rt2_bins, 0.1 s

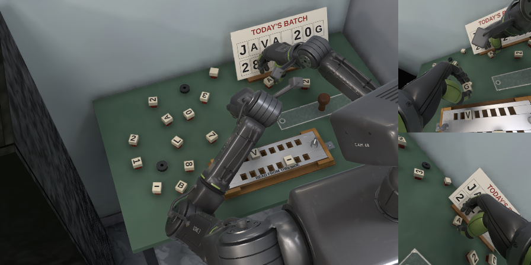R 652 -100 59, 12 3 -99, 94 31 12, 35, tips 15 22 124, 24 72 125, 6 72 125, -10 40 66, -21 39 59. L 494 17 110, 6 -24 -97, -97 -23 -1, 20, tips 15 -28 124, 24 -63 125, 6 -64 125, -10 -43 56, -22 -42 51. Base. Camera -216 355 1130, 57 -15 -81, -32 -95 -5

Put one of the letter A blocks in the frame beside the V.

0 128 128 128 128 128 128 160 128 128 128 128 128 128 128 128 128 128 128 128 128 128 128 118 112 127 129 128 119 240 128 128 128 128 128 128 128 128 128 128 128 128 128 128 128 128 128 128
